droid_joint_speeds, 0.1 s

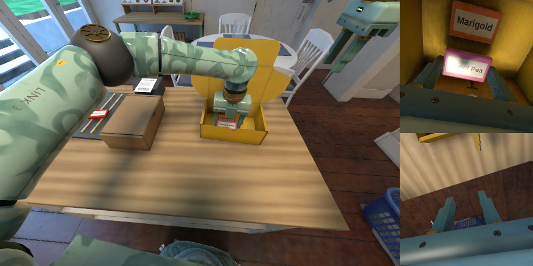R joints 124 28 -84 52 152 -146 -7, 642 -270 262, 0 -1 -100, 100 3 0, 40. L joints 116 2 -108 72 135 -92 93, 563 -22 55, -1 -1 -100, 1 -100 1, 74. Torso joints 194. Base. Camera 209 14 420, 62 12 -77, 19 -98 0

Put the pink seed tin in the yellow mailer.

[0.00, -0.01, 0.00, -0.01, 0.00, 0.00, 0.00, 0.63, -0.11, -0.05, -0.21, -0.01, -0.15, 0.31, -0.11, 0.21, -0.001, 0.000, 0.000, 0.00]
